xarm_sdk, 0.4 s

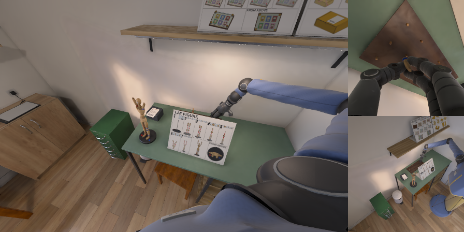R 658 -630 77, 25 24 -94, -5 97 23, 0, tips 0 -10 176, 15 12 178, -15 5 175. Base. Head -22 44. Camera 130 -42 781, 67 -27 -69, -38 -93 -1
arm.set_servo_cartesian([657.7, -629.9, 76.7, 166.2, 14.6, 179.2])
arm.set_gripper_position(0)
arm.move_thumb(0.0, -10.2, 175.5)
arm.move_index(15.2, 11.6, 178.2)
arm.move_middle(-15.2, 5.3, 175.5)
base.move(0.0, 0.0, 0.0)
head.move(-22.2, 43.6)

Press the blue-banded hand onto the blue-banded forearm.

arm.set_servo_cartesian([720.7, -554.1, 92.1, 165.7, 14.2, 164.1])
arm.move_thumb(0.0, -2.3, 172.7)
arm.move_index(15.2, 0.4, 174.4)
arm.move_middle(-15.2, 2.2, 174.6)
base.move(-0.1, -0.2, 0.0)
